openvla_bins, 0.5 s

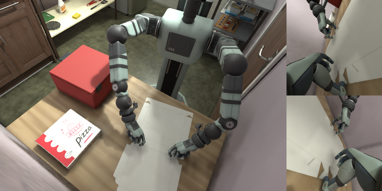R -39 216 816, -17 80 57, 72 50 -48, 40, tips 12 3 96, 12 74 97, 5 36 62, -8 34 56. L 158 280 791, -20 81 55, 96 5 27, 40, tips 11 -3 96, 13 -74 97, 5 -37 62, -8 -34 55. Base. Camera 800, 8 -58 -81

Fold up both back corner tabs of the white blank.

138 122 115 128 128 128 115 128 129 127 128 128 128 128 128 128 128 128 128 120 116 118 128 128 128 116 129 126 128 128 128 128 128 128 128 128 128 128 128 128 128
